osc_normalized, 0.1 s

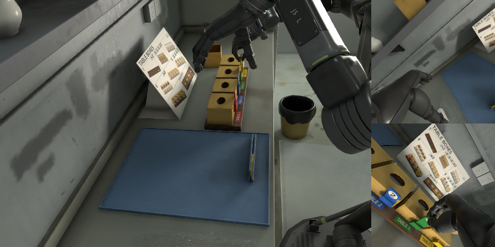R 472 -464 158, 7 -19 -98, 100 8 5, 0, tips 15 40 125, 24 54 125, 7 54 126, -10 42 56, -22 42 51. L 432 290 473, 0 0 -100, -100 0 0, 96, tips 15 12 123, 21 -106 124, 4 -106 125, -13 -107 122, -28 -104 102. Base. Camera 332 990 793, 24 -80 -56, -97 -23 -9

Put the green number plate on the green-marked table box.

[0.003, -0.010, 0.000, -0.003, -0.003, 0.001, 0.99, 0.000, 0.000, 0.000, 0.000, 0.000, 0.000, 0.000, 0.000, 0.000, 0.000, 0.000, 0.000, 0.000, 0.000, 0.000, 0.000, 0.000, 0.000, 0.000, 0.000, 0.000, -1.00, 0.000, 0.000, 0.000, 0.000, 0.000, 0.000, 0.000, 0.000, 0.000, 0.000, 0.000, 0.000, 0.000, 0.000, 0.000, 0.000, 0.000, 0.000]
